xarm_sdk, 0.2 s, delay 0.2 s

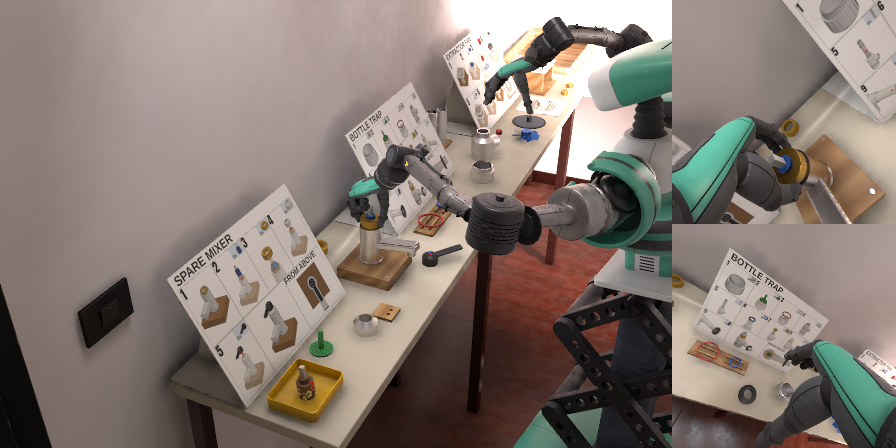R 423 -83 324, 0 0 -100, 100 0 0, 96, tips 15 -12 123, 21 106 124, 4 106 125, -13 107 122, -28 104 102. L 556 332 145, 0 1 -100, -100 0 0, 42, tips 15 -17 124, 24 -74 126, 6 -74 125, -10 -41 56, -22 -41 51. Camera -382 1600 1071, 55 -66 -51, -78 -62 -3
right.set_servo_cartesian([423.3, -83.0, 323.6, -180.0, 0.0, 89.9])
right.set_gripper_position(850)
right.move_thumb(14.9, -12.0, 123.1)
right.move_index(21.1, 105.6, 124.2)
right.move_middle(3.9, 106.3, 125.3)
right.move_ring(-12.5, 106.7, 121.6)
right.move_little(-28.1, 104.4, 102.2)
left.set_servo_cartesian([555.8, 331.7, 144.6, 179.9, 0.4, -90.1])
left.set_gripper_position(370)
left.move_thumb(14.6, -17.3, 124.3)
left.move_index(23.6, -74.5, 125.7)
left.move_middle(6.5, -73.7, 125.3)
left.move_ring(-10.3, -41.5, 56.1)
left.move_little(-21.8, -41.5, 51.1)

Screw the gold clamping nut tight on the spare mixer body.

right.set_servo_cartesian([423.0, -83.5, 323.8, -180.0, 0.0, 89.9])
left.set_servo_cartesian([556.5, 331.6, 144.8, 179.9, 0.3, -133.9])
left.set_gripper_position(238)
left.move_thumb(15.9, -30.4, 122.3)
left.move_index(22.7, -65.7, 124.4)
left.move_middle(6.4, -65.9, 123.1)
left.move_ring(-10.4, -42.5, 55.7)
left.move_little(-21.3, -41.1, 51.7)
